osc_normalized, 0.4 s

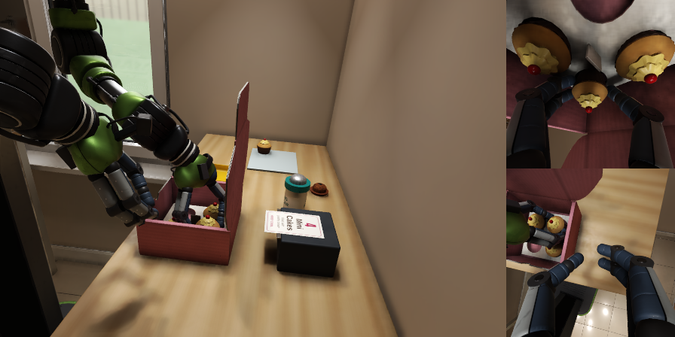R 443 -100 163, 42 22 -88, 41 -91 -3, 20, tips 0 -19 145, 12 18 147, -12 18 147. L 493 38 42, 34 -26 -90, 61 79 0, 44, tips 0 31 145, 12 -30 146, -12 -31 146. Base. Camera 672 -443 418, -17 89 -42, 97 22 8

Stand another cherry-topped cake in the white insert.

[0.000, 0.000, 0.000, 0.000, 0.000, 0.000, 0.69, 0.000, 0.000, 0.000, 0.000, 0.000, 0.000, 0.000, 0.000, 0.000, 0.000, 0.000, 0.000, 0.000, 0.000, 0.000, 0.16, 0.000, 0.033, 0.001, 0.000, -0.045, 0.002, 0.000, -0.036, -0.003, 0.000, 0.000, 0.000]
